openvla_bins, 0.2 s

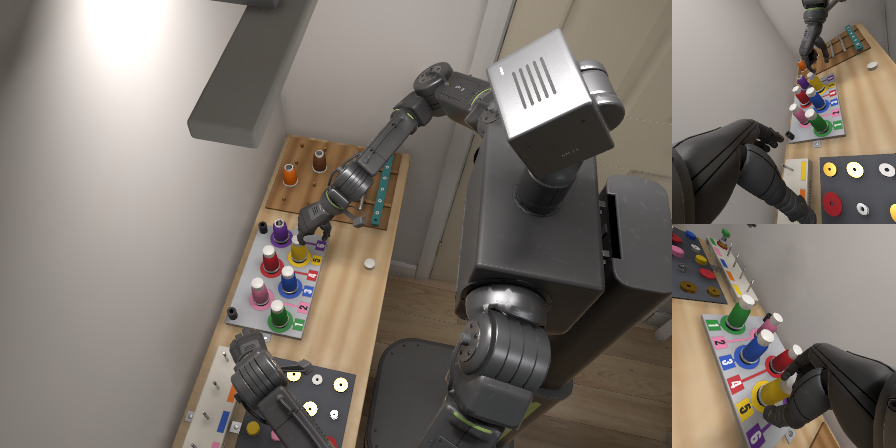R -53 38 1279, 0 55 83, -96 23 -15, 24, tips 13 15 105, 12 65 105, 5 37 62, -8 34 55, -18 33 50. L -145 264 1031, 0 56 83, 39 77 -51, 81, tips 13 10 103, 18 -89 104, 3 -89 105, -11 -90 102, -24 -88 86. Base. Camera 1201, 0 -56 -83

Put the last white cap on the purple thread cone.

164 138 141 127 129 130 77 128 128 128 128 128 128 128 128 128 128 128 128 128 128 128 128 128 128 128 128 128 255 128 128 128 128 128 128 128 128 128 128 128 128 128 128 128 128 128 128
